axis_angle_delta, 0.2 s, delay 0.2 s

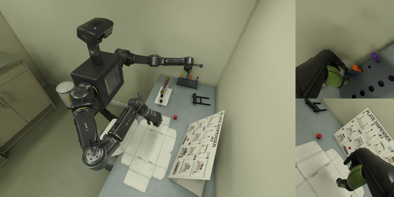R 414 -104 172, 0 0 -100, 94 33 0, 28, tips 15 17 124, 15 76 125, 6 43 74, -10 40 66, -21 39 59. L 550 596 96, 0 0 -100, -3 -100 0, 5, tips 15 -31 125, 16 -57 126, 6 -43 74, -10 -41 66, -21 -39 60. Base. Camera 524 -580 897, -22 66 -72, 95 32 1

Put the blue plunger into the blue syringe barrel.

right position: 0.0 0.0 0.0; rotation: 0.43 0.90 -0.10 0.1; gripper: 2.7; thumb: 0.0 -0.1 0.0; index: 0.0 0.1 0.0; middle: 0.0 0.0 0.0; ring: 0.0 0.0 0.0; little: 0.0 0.0 -0.1
left position: -0.1 -0.1 2.3; rotation: -0.10 0.08 -0.99 0.5; gripper: 0.0; thumb: 0.1 -1.2 -0.4; index: 0.2 1.1 -0.4; middle: 0.0 0.0 -0.5; ring: 0.0 0.0 -0.5; little: 0.0 0.0 -0.3
base: 0.0 0.0 0.0
